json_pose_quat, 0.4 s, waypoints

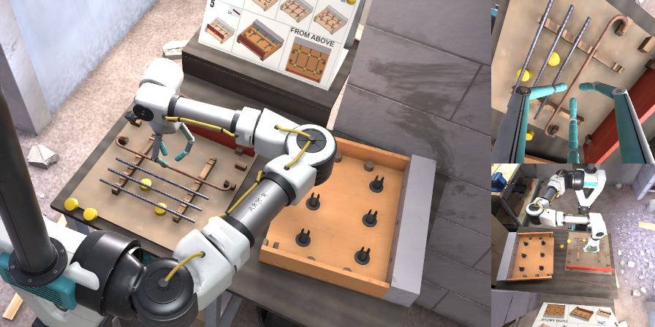R 493 24 70, 0 0 -100, 100 -6 0, 29, tips 0 -21 200, 18 10 200, -18 10 200. Base. Camera -236 -400 1243, 55 16 -82, 37 -93 6
{"arm": {"position": [0.493, 0.024, 0.070], "rotation": [0.001, -0.727, -0.687, 0.001], "gripper": 0.029, "thumb": [0.000, -0.021, 0.200], "index": [0.018, 0.010, 0.200], "middle": [-0.018, 0.010, 0.200]}, "base": [0.000, 0.000, 0.000]}

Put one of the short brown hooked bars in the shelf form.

{"arm": {"position": [0.494, 0.024, 0.032], "rotation": [0.001, -0.730, -0.683, 0.001]}}
